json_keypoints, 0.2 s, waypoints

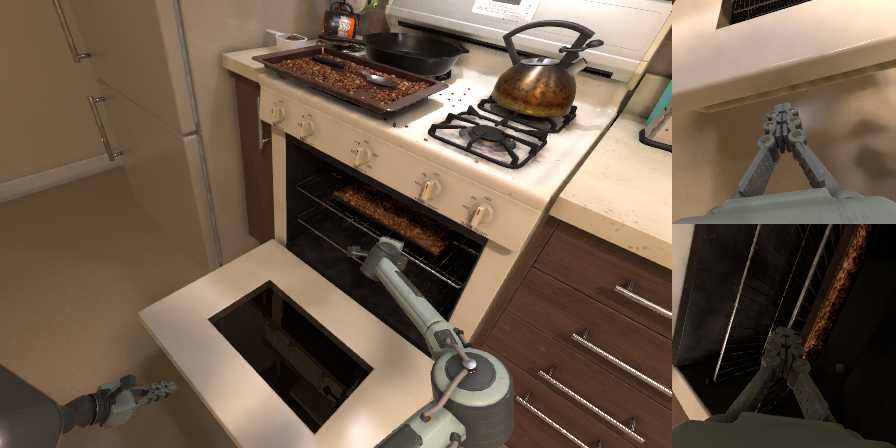R 753 -563 576, 72 -39 -57, 50 -27 82, 0. L 524 15 286, 53 -57 -63, -73 -69 0, 0. Camera 78 -314 1220, 77 -9 -63, -5 -100 9
{"right": {"points": [666.4, -516.4, 644.8, 748.0, -560.4, 567.9, 758.0, -565.8, 584.3]}, "left": {"points": [459.9, 82.9, 361.8, 516.5, 8.2, 286.2, 531.1, 21.9, 286.2]}}

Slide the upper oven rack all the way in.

{"right": {"points": [672.3, -522.3, 641.1, 753.4, -566.5, 563.9, 763.5, -572.0, 580.3]}, "left": {"points": [459.8, 83.0, 361.3, 516.4, 8.2, 285.8, 531.2, 22.1, 285.8]}}
